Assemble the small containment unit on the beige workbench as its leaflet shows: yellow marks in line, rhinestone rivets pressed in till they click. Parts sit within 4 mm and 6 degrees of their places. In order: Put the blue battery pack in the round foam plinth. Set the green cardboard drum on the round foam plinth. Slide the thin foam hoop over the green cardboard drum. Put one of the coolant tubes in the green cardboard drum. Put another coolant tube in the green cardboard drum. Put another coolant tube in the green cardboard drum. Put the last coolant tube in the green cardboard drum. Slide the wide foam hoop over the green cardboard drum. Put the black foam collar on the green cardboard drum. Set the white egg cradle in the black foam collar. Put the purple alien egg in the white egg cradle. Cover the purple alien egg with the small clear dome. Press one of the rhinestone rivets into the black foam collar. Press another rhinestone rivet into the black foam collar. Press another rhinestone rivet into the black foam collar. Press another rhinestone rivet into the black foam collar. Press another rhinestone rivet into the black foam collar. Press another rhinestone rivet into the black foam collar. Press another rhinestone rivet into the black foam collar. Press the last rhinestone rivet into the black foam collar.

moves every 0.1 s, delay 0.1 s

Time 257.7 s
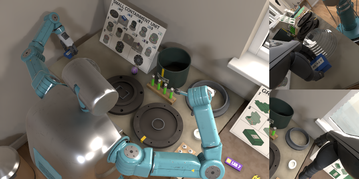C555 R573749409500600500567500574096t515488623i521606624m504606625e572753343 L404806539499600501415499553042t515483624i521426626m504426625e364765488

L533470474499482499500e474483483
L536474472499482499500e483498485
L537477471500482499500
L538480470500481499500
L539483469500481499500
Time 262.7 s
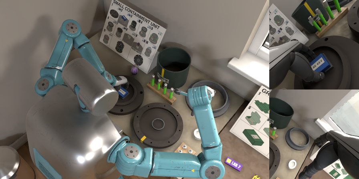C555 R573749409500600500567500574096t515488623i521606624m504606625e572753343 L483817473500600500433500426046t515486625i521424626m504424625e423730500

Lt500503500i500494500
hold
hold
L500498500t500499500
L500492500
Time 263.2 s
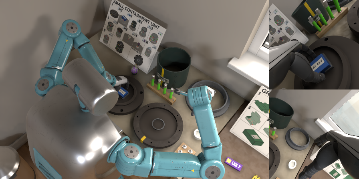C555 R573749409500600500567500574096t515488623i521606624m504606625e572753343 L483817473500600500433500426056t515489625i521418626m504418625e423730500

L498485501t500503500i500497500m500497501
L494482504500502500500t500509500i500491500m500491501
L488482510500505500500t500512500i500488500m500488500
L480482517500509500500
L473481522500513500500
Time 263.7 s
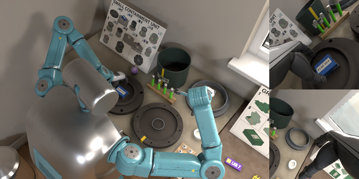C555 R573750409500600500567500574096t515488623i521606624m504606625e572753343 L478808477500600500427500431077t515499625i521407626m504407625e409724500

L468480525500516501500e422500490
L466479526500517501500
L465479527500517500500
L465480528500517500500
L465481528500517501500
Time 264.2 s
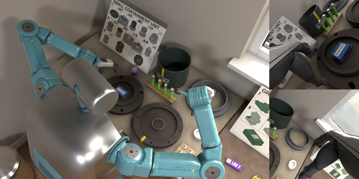C555 R573749409500600500567500574096t515488623i521606624m504606625e572753343 L463798490500600500412500453080t515501625i521406626m504406625e376726493

L466482527500518501500
L467485526500517501500
L469489524500515501500
L474493519500510501500
L480496514500506502500e496515494
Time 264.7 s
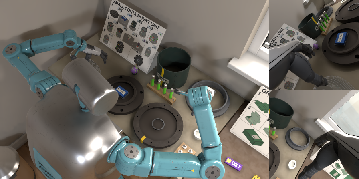C555 R573749409500600500567500574096t515488623i521606624m504606625e572753343 L446790504502600499402502481080t515501625i521406626m504406625e354756481

L488498508
hold
hold
hold
hold
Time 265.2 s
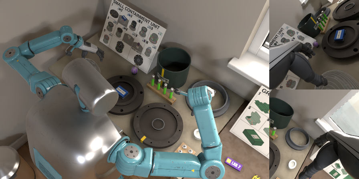C555 R573749409500600500567500574096t515488623i521606624m504606625e572753343 L443789506500600500401500483080t515501625i521406626m504406625e353757480

hold
Le502512500
Le505520501
Le508523502
L500501500500500500500e510527501
Le513531501
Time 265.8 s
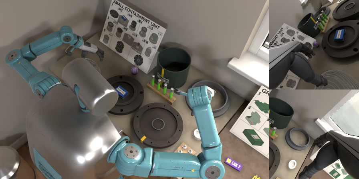C555 R573750409500600500567500574096t515488623i521606624m504606625e572753343 L443789506500600500401500483080t515501625i521406626m504406625e356767481

L500500500e516532501
Le520532502
Le518526501
hold
hold
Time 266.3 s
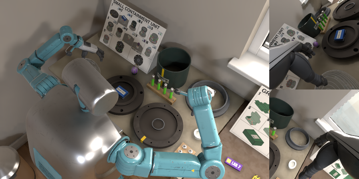C555 R573749409500600500567500574096t515488623i521606624m504606625e572753343 L443789506500600500401500483080t515501625i521406626m504406625e364780481

hold
hold
L508499493
L517497487500499500500
L530494485501496500500e516493517
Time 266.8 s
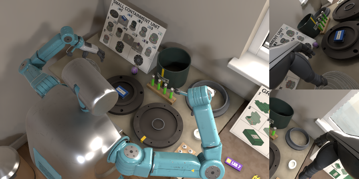C555 R573749409500600500567500574096t515488623i521606624m504606625e572753343 L445789504500600500402500483080t515501625i521406626m504406625e364780481

L541492486501494500500e530495524
L550490490501492499500e547501527
R500500502t500502501i500498501m500497500 L554489495501491499500e560505526
R500501510t500508501i500492501m500492500e500496504 L556489499502491500500e567505522
R500502521m500499500e501492508 L556489502502491500500
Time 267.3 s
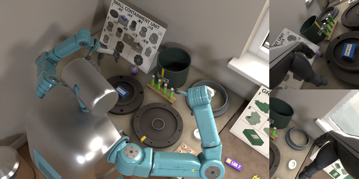C555 R573750410500600500567500574096t515489623i521605625m504605625e572753343 L468785499499600501405500470080t515501625i521406626m504406625e384779493

R500505533501502501500t500510502i500494501m500495500e501488513 L556489505502491499500
R500508542502503502500t500502500i500499500m500498500e500486518 L555490508502491499500
R500511548503504503500t500503500i500497500m500495500e499486522 L554490511502491500500
R500513551504504503500m500495500e497493530 L554490513501491500500
R500516552504504503500t500502500i500499500m500499500e496501534 L553492515501491500500
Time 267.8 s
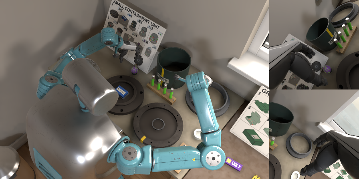C555 R573754433496600503571501571083t515499625i521595626m504598625e572746355 L500778503497600504412500453080t515501625i521406626m504406625e422774497

R500518553503504502500t500515501i500491501m500494500 L553493518502492499500
R499518552503504502500t499500500i500499500m500498500 L552494521502492499500
R499518552504504502500t500505500i500497500m500497500 L551494524502491500500
R500520551504504502500t500493499i500504499m500501500 L550497527502491500500
R500522550504504502500 L547500530502491499500
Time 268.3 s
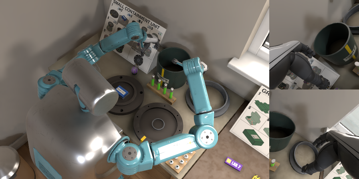C555 R573763460492599508576501565074t515504625i521592626m504594625e567749375 L527775514495600506420500440080t515501625i521406626m504406625e447762491

R499523549504504502500 L539505532502492499500
R499523548504504502500 L531510532502493499500
R500524545504504502500 L519515526501495499500
R500525541503503502500 L508519518
R499525531502502501500 L502515510
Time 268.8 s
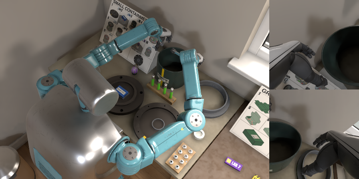C555 R574775484489598513580501560079t515500624i521594625m504595625e557752393 L541779527495600507427501432080t515501625i521406626m504406625e461751481

R499522519502502500500 L500508505
R500514508
R500505503501500500500
R500501501
hold
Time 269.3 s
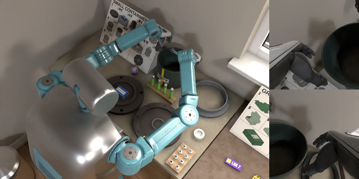C555 R573781489489598515581500559079t515500624i521594625m504595625e554754397 L541781528495600508427502432080t515501625i521406626m504406625e461752481

hold
R499508500 L500507499
R498515500 L500515499
R498519501e501508497 L500519499
R498518501e501506498 L500518499
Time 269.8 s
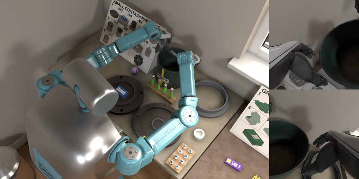C555 R573786490489598515581500559079t515500624i521594625m504595625e554757396 L541786528495600508427502432080t515501625i521406626m504406625e460756482

R498515501 L500515499
R499510502 L502510498
R498505503 L503505497
R496502504 L504501495
R495500505 L504500495
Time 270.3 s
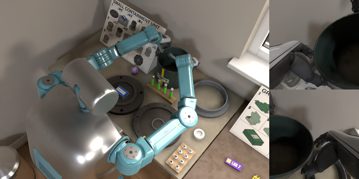C555 R572791490489598515581500559079t515500624i521594625m504595625e554758396 L542791527495600508427502432080t515501625i521406626m504406625e460758481

R495499505 L505499495
R496499504 Lt502496500i501502500m500502500
L503499496t503492501i501505501m500504500
Rt504500500i502500500 Lt503490501i501506501
Ri503500500 Lt503494501i501505501
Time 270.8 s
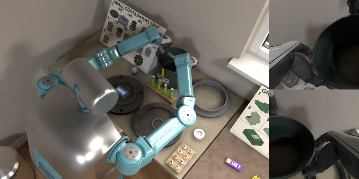C555 R571791492489598515581500559080t512499624i519594625m504595625e553758397 L542791526495600508427502431077t512499625i519405626m504408625e461758481

Rt505500501 Lt503496500m500499500
R497494503 L503494497t504499500i502503500
R497484503t506500501i503500501 L503484497t504499500m500498500
R497471501t506500500i503500501 L503471496t504500500i502502500m500498500
R497459499i503499501 L503460493i502501500
R497450497t503501500i501497500m500499500 L503451490i502502500m500502500
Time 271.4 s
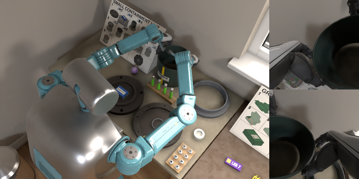C555 R572786492489598515581500559081t513499625i521595626m504595625e553755398 L543785526495600508428502431077t511499624i519406625m504407625e461755480

R496445494t502506501i500494500m500497500 L503446487e505460495
R494444489t502510501i500492500m500496500 L500444483m500502500e501458496
R491444484t503508501i501494501 L497444479e499465497
R486448479t503505501i502496501m500499500 L491448473499501500500e495475502
R480453475t504502501i502497501m500502500 L485454469
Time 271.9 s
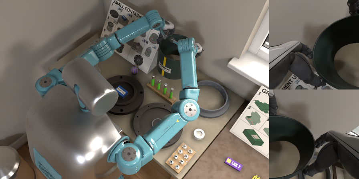C555 R570757485489598515581500559077t511501624i519594625m504591625e554740396 L541756519495600508428502431077t512499624i519406625m504409625e461735479

R471460472t504500500i502498500e508483487 L476461466t503500500
R461468469t504500500e508487487 L467469464
R454480470t504502501i502497500e506493490 L459481465e467498525
R450491474500499501500e505491491 L455492469t504499501i502501501e459494526
R446500479t504502501i502498501e503484490 L451501473e453492525
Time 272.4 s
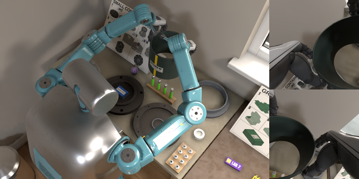C555 R553742470489598516581500558079t511499624i519594625m504593625e558734389 L525741504496600508428503431077t511500624i519406625m504409625e446734491

R444508483i502497501e500479493 L449509478e449493522
R444516488t505506501i502495501m500499500e495478497 L449517484e445493519
R445521494t505509501i502492501m500498500e491478503 L449522489e442493514
R447526500t505510501m500497500e486480509 L451527495e443501511
R450531505m500498500e483490517 L454532501e448512508
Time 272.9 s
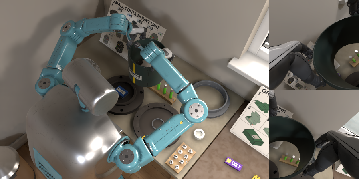C555 R526749463489598515581500559077t510501625i518594625m504592625e556724389 L498748497496600508428502431078t511500624i519405625m504409625e417732501

R457535511t505507501i502493501e482504524 L461536507
R465538515t505505501i502494501m500501500e483514526 L469538511499500501500
R474536515t505502501i502496501m500502500e486514521 L479536510
R485531511t505501500i503496500e492515514 L489532507
R493519507e497511507 L497521503
